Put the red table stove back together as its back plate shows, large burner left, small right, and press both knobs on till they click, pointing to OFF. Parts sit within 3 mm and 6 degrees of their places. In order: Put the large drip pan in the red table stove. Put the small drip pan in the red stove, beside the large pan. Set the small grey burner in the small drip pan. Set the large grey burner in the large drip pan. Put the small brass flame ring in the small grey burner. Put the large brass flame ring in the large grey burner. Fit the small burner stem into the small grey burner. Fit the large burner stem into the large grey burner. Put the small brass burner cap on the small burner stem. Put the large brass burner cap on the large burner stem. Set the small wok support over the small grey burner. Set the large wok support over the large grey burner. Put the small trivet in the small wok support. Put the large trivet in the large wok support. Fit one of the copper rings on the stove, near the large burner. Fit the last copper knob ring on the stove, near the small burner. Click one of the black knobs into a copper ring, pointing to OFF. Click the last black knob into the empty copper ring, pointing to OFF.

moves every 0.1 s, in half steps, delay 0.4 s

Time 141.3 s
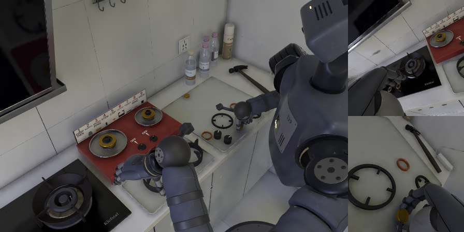C543 R573755507500600499538500592021t515528624i524564625m506563625r490540563l479539557e640685496 L477669368500600500588500452096t515512623i521394624m504394625r487393622l472396602e521659289

R420458517500476500500e445512544
R403466523500472500500t502517495r500501497l500501498e431514546
R396474522500468500500e424512545
R396476519500466500500e422506541
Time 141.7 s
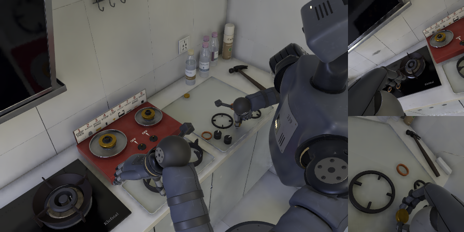C543 R570748507500600499535500594020t515528624i524564625m507563625r490540560l479539554e639684498 L477669368499600500588501452096t515512623i521394624m504394625r487393622l472396602e521658289

R397478518500466500500e424504538
R397476518500466500500t501516495i499490497r499501499l500501499e426502532
R395476517499464502500e428498529
R395476514499462502500e431494526
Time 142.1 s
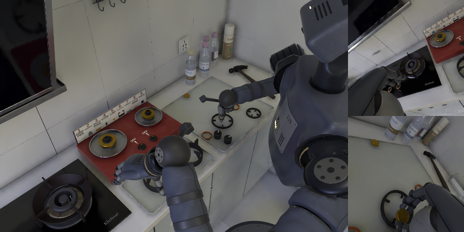C543 R549742512501600500514500599020t516528624i524565625m506563625r490541557l479540552e625686508 L477669369499600500588500452096t515512623i521394624m504394625r487393622l472396602e521659289

R399476512500464500500r500502499e433494520
R401476509500464500500e436496515
R405476507499464502500e439494512
R406476505500464503500
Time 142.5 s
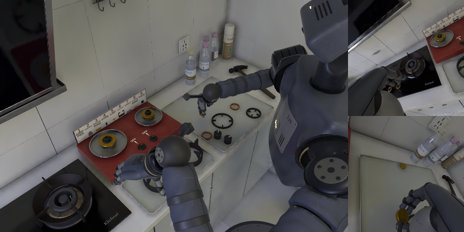C543 R526737515501600499487501599020t516528624i524564625m506563625r490542556l478541551e608687515 L477669369499600500588500452096t515512623i521394624m504394625r487393622l472396602e521659289

R409476502500462503500
R411476498499462502500
R415476496499464502500
R418476496499464502500
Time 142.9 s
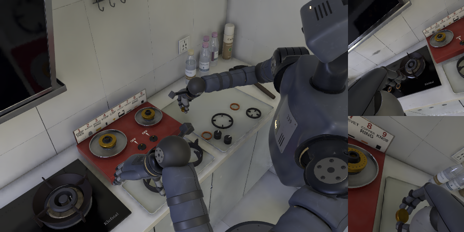C543 R505732517502600500461501592020t516528624i524564625m506563625r490543556l478542551e593686518 L477669369499600500588500452096t515512623i521394624m504394625r487393622l472396602e521659289

R420478493499462502500
R423480490499462502500
R427488488500464503500
R432498487500466503500
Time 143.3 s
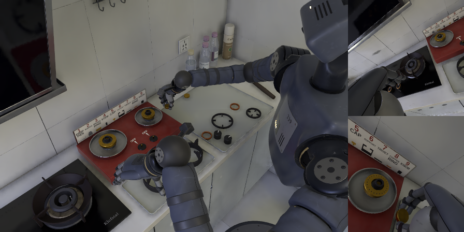C543 R486726517501600500438501578020t516528624i524564625m506563625r490543556l478541551e581685518 L477669369499600500588500452096t515512623i521394624m504394625r487393622l472396602e521658289

R454518491500476500500
R478532493500488500500
R494524498
hold
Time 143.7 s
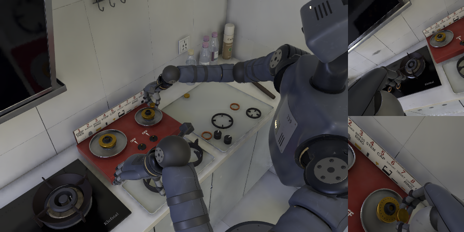C543 R470723515501600500419501558020t516528624i524564625m506563625r490543556l478541551e570684516 L477669369499600500588500452096t515512623i521394624m504394625r487393622l472396602e521658289

hold
hold
hold
R502500501
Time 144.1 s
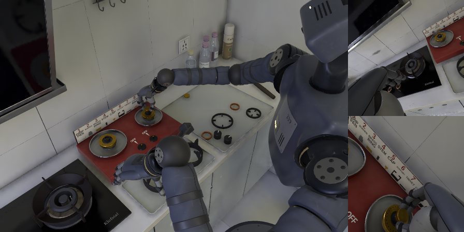C543 R465728514501600500414501551020t516528624i524564625m506563625r490543556l478541551e565685514 L477669369500600500588500452096t515512623i521394624m504394625r487393622l472396602e521659289

R502500504
R500502503
R500504500
R501506498
R501506498
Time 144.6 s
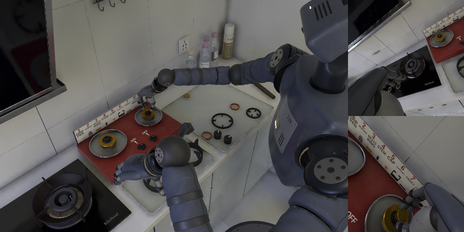C543 R465728514501600500414501551020t516528624i524564625m506563625r490543556l478541551e566685514 L477669369500600500588500452096t515512623i521394624m504394625r487393622l472396602e521659289

R500508500
R500508500
R500508500
R500506500
